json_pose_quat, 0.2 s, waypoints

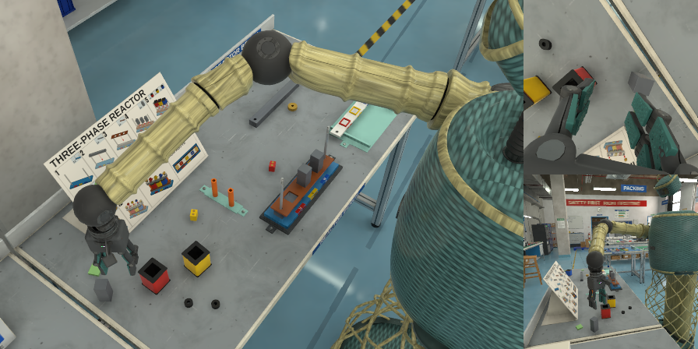R 758 312 125, -1 0 -100, 90 44 -1, 56. Base. Camera 153 737 1253, 29 -57 -77, -89 -46 0
{"arm": {"position": [0.758, 0.312, 0.125], "rotation": [0.006, -0.528, -0.849, 0.005], "gripper": 0.056}, "base": [0.000, 0.000, 0.000]}

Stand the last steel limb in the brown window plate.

{"arm": {"position": [0.783, 0.346, 0.116], "rotation": [0.000, -0.513, -0.858, 0.003]}}
